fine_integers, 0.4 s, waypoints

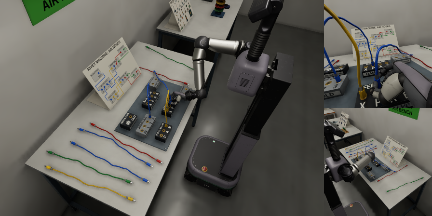R 421 174 80, 45 70 -56, 86 -51 5, 3, tips 15 28 90, 15 48 91, 6 38 52, -9 37 47. Base. Camera 117 1070 1118, 24 -61 -76, -91 -41 4
42076,17401,8040,-21099,-12447,-11676,276,1528,2768,9008,1541,4771,9132,561,3837,5221,-910,3682,4682,0,0,0

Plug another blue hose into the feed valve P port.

42334,17979,7787,-21113,-12516,-11733,0,1548,3868,8511,1874,3398,8155,563,3835,5230,-910,3679,4690,6,6,0
